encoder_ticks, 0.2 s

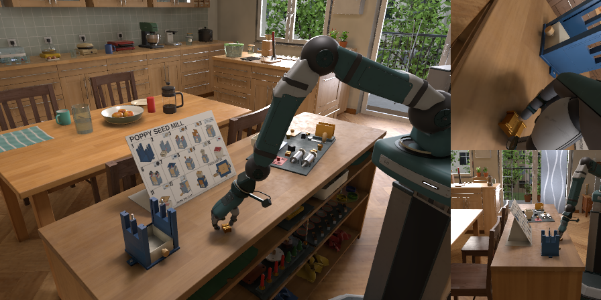R joints 27 60 103 -16 -31, 550 -252 818, -13 -28 -95, 99 -4 -13, 17, tips 15 25 124, 14 71 126, 6 44 74. Torso joints 739. Base. Camera 883 522 1474, -36 -84 -42, -92 39 1
2353,2726,3218,1870,1692,17,15,25,124,14,71,126,6,44,74,739,0,0,2048

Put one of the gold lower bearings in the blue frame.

2355,2730,3215,1876,1690,11,15,29,124,15,64,126,6,44,74,738,0,0,2048
